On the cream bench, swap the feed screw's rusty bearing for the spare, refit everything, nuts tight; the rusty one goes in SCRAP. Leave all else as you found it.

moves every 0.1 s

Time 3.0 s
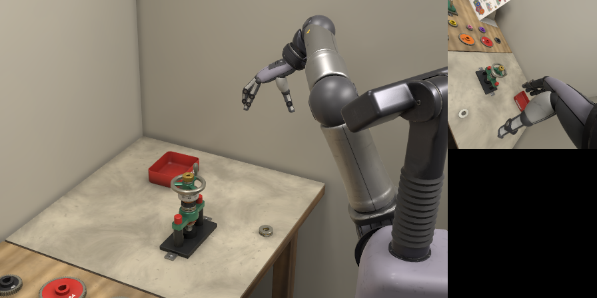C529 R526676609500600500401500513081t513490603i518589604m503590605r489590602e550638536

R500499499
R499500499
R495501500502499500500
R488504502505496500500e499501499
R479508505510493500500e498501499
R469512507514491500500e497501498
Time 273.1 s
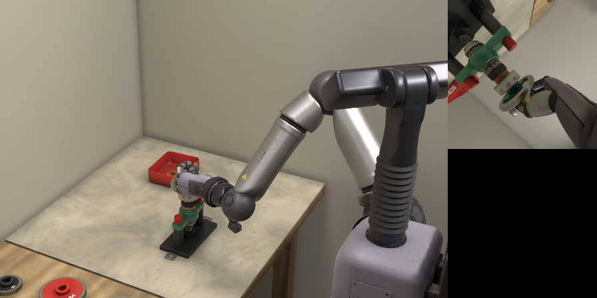C529 R483713598496509600400500496000t513536603i516552604m504535602r489543602e554652575

R492497481501503500500t507539469i501477489m501493495
R491497482501511500500e481505490
R489498482500518500500e473509486
R488498482500522500500e469511484
R487498483500523500500e468513482
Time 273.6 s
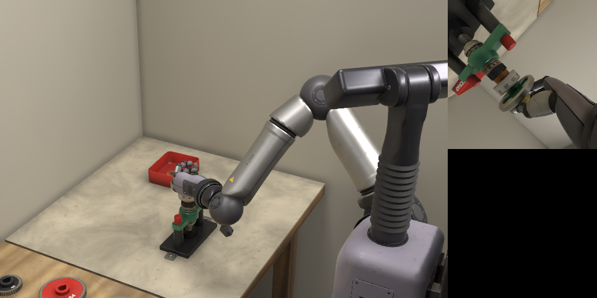C529 R483712598514509599401500514000t514536603i517551603m504531599r489543602e547654572

R485499483500523500500e469515482
R484499484500524500500e470517482
R483499485500524500500e470517481
R482499486500524500500e470515474
R482499487500524500500e470514467
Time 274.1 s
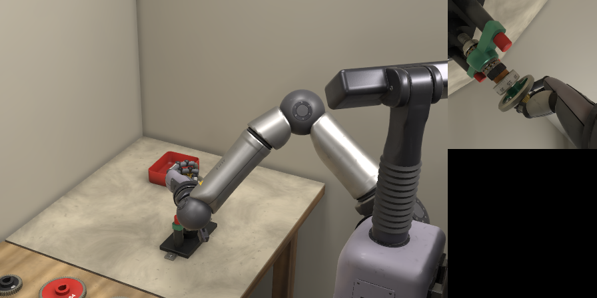C529 R484712597547508588412500547000t515535603i517550603m505531599r489543602e537659565

R481499488500525500500e471515463
R480499489500525500500m500498499e472519465
R480499490500520500500e476519474
R480500490499512501500e484515484
hold
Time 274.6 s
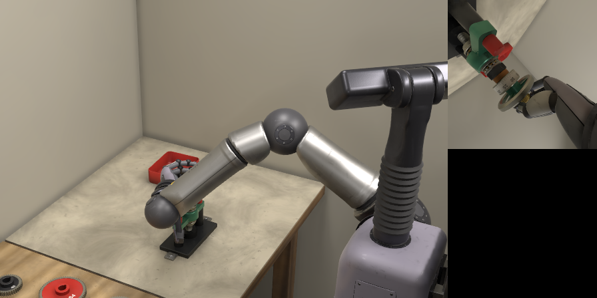C529 R485712596572508569431500572000t515535603i517549603m504530599r489543602e528664555

R480500491
hold
hold
R489500494t504533479i500484493e499498493
R497501497t501512495i500494498m500499500e503492491
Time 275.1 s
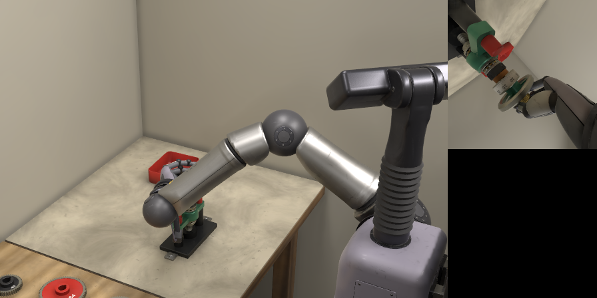C529 R485712596573509568431500573000t515535603i519549603m504530599r489543602e528664555

R498501497t500499500i499501500m500501500r500501500e503492492
Rt499498500i498502500m500503500r500503500
R498501497500501500500t500497500i499502500m500504500r500504500
Rt500497500i500502500m500505501r500505500
R499500498t499487500i500514501m499520504r500516500
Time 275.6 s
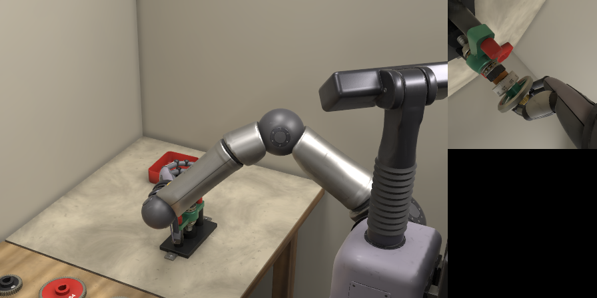C529 R484712596573509568432500573002t515529604i517555604m504534599r489548602e528662553

Rt498476500i500526501m501535506r500519500
Rt498481500m499535504
Rt499489500i500510500m498532500r500511500
Ri500497500m499510500
Ri500492500m500500501
